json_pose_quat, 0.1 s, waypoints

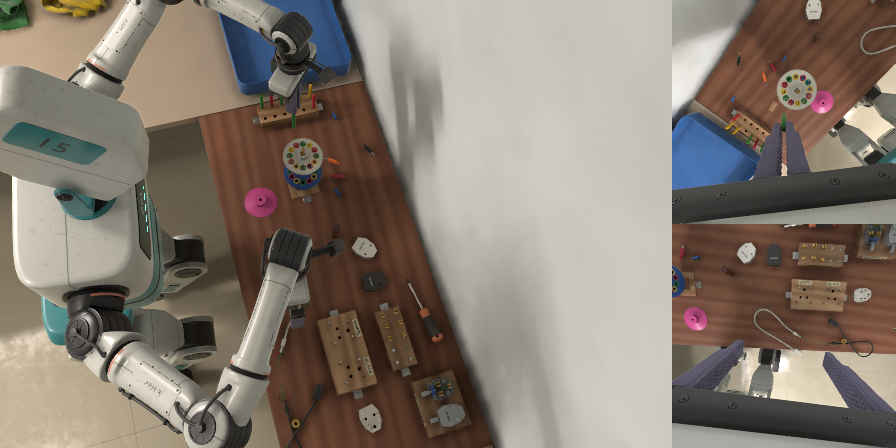R 409 -200 311, 0 0 -100, 0 -100 0, 128. L 485 228 306, 0 1 -100, -60 -80 -1, 7. Base. Camera 366 -513 1514, 12 34 -93, 98 -19 6
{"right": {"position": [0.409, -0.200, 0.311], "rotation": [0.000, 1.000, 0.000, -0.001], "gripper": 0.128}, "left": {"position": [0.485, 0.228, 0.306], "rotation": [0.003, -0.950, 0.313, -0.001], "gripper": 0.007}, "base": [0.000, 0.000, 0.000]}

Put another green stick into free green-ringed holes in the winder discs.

{"right": {"position": [0.410, -0.200, 0.311]}, "left": {"position": [0.471, 0.188, 0.296], "rotation": [0.000, -0.949, 0.314, 0.000], "gripper": 0.000}}
